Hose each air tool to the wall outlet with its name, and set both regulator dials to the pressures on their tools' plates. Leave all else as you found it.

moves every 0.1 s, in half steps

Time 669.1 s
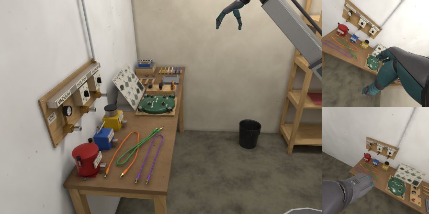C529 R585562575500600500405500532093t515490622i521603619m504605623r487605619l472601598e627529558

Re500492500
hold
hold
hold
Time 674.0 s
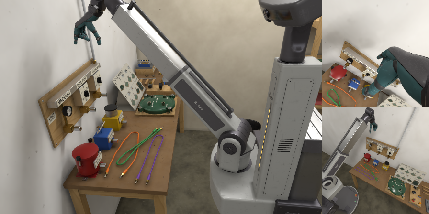C529 R411562527500600500401500515068t515490622i516603619m505542598r489542602l477551598e455528518

Rm501494490r501490481l504483476
Rm500499496r501498494l502495489
R499504502500502500500t500502500i500499500r500499495l502499495
R506518508500510500500t500505500i500496501m500500499
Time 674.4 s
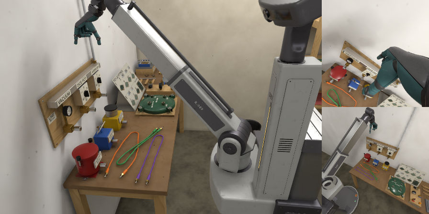C529 R411562527500600500401500515064t515490622i516603619m506537587r491532582l481533573e456529518

R512536515500522500500t500509500i500493502
R521562524498536499500t500510500i500491503
R531584534498550499500t500510499i499490501
R537598540498560499500t500511493i499489494
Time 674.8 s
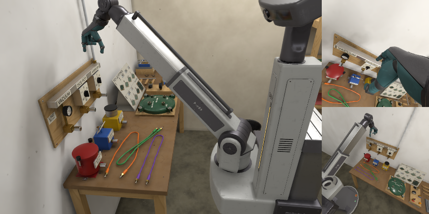C529 R416574532500600499408500540049t515501622i516594621m506537587r491532579l482533570e460540516

R541606541498564499500t500511487i500489488
R540610543498566499500t500509487i501489485
R540612543499566497500t501509490i502489489
R540610543501566498500t501510493i501489494
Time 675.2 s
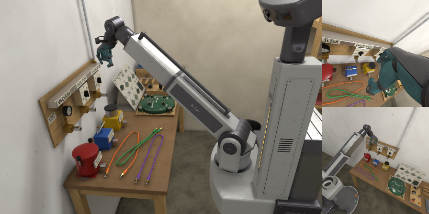C529 R426598541499600497438502578029t516514609i516579607m506537587r491532579l482533570e464562513

R540610543500566500500t501511495i501490498
R542610544498568499500t501511497i501491499
R542610544498568499500t501510499i501495500
R542612544500568500500t501503500i501495500
